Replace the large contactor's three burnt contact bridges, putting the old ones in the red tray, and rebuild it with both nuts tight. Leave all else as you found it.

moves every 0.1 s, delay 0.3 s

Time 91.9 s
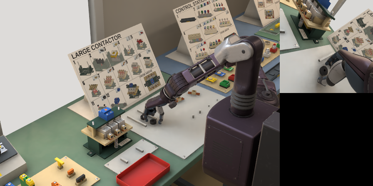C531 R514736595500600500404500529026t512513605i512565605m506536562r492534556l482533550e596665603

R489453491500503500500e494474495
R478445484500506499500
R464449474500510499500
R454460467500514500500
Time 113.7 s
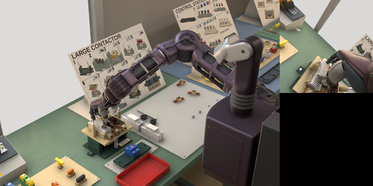C531 R466713560500600500426500567025t513514604i513565605m506537555r492534549l482533544e541647575

R503475499e507485497
R507468501
R519464505
R534466511
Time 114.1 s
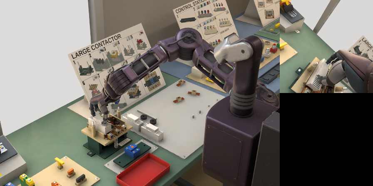C531 R466706560500600500426500567025t513514604i513565605m506537553r492535548l482534543e542643574

R550476517e547476521
R560487520e556475520
R566498522e561483522
R568507522e562496525
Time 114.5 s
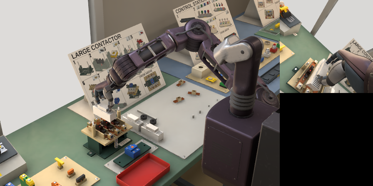C531 R475693563500600500426500567025t513514604i513565605m506537553r492535548l482534543e555634579

R566517522e560509526
R561528520
R553541517
R542553513
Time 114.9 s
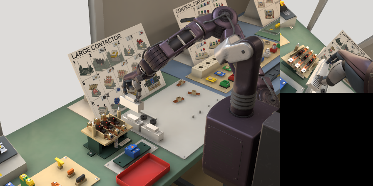C531 R498693571499600500426499567025t513514604i513565605m506537553r492535548l482534543e574630586

R528558508
R516557504
R507546501
R503532500
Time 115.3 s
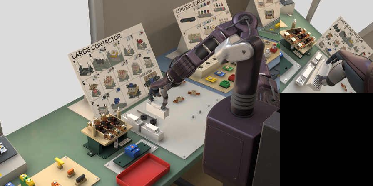C531 R520708578499600500426499567025t513514604i513565605m506537553r492535548l482534543e592641596

R501518500
R500508499
Rt500509499i501490499
R500498499t501500500i500500501
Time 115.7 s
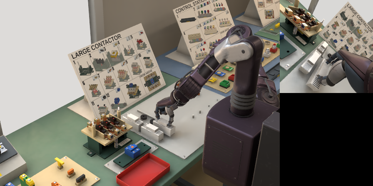C531 R524728579500600500426500567025t513514604i513565605m506537553r492535548l482534543e591655601

R500498499t500498500i500502500
Rt500496500i500504500
Rt500491500i500508499m500500502r500500502l500500501
Rt500492500m500500505r500500503l500500503
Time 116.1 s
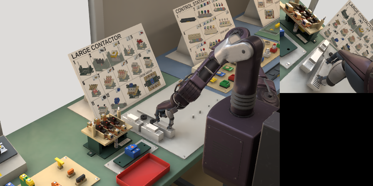C531 R524729579500600500426500567027t513513604i513567606m506537553r492535548l482534543e591655601

Rt500495500i500504500m500499506r500499503l500499502
R500498499m500499506r500499505l500499505
R500492499m500500504
R499484499t500506500i500494500m500501503r500500504
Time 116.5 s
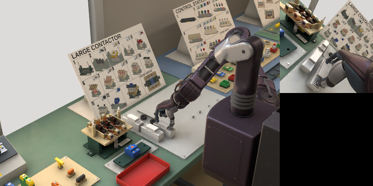C531 R524729579500600500426500567038t513505605i513574605m506537556r492534550l482534545e591655601

R497475498t500512500i500489500l501500502e504481494
R491468497501500499500i500489500
R476462495503500497500t500509500i500495500
R459459492506500495500t500502500i500495500
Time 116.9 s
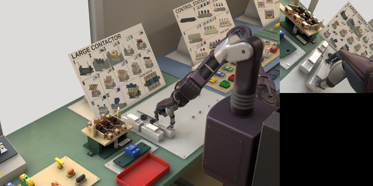C531 R524724579500600500426500567035t513507605i513571605m506537562r492533555l482533549e592652600

R445463489508500493500t500502500
R437471486509500493500i500496500e435472465
R433479486509500492500t500508498i501491498m500500499r500500499l500500499e432475455
R434487486509500493500t500502500i500500499m499500500r499500500l500500499e435486454
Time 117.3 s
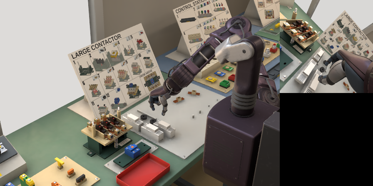C531 R513709578505600505426500567021t513516605i513562606m506537562r492534556l483533550e578639593

R442499488508500494500i500502500l499500500e443502462
R454511491507500495500m500500501l500500501
R472519496
R487520498r501500500
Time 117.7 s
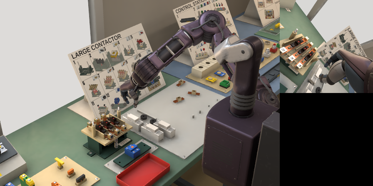C531 R487702573516597517426500568014t513520604i513557604m505537562r491533555l482533550e552633576

R497514500
R501506500501500500500
hold
hold
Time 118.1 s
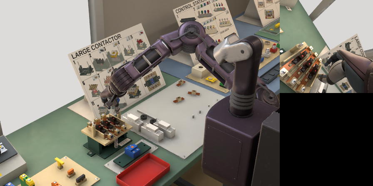C531 R477709572520596521426500568017t513519605i513560605m505537562r492534556l482533550e543639572

hold
R501507499
R501514499t500506500i500495500
R501517499i500490500
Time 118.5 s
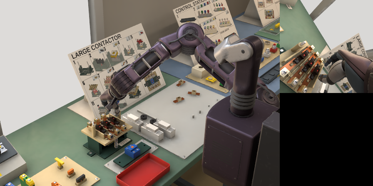C531 R477709572520596522426500568017t513519605i513560605m505537562r492534556l482533551e543639572

R500515499i500495500
R500510499t500505500i500495500
Rt500504500i500499500
Rt500504499i500494499l500500499
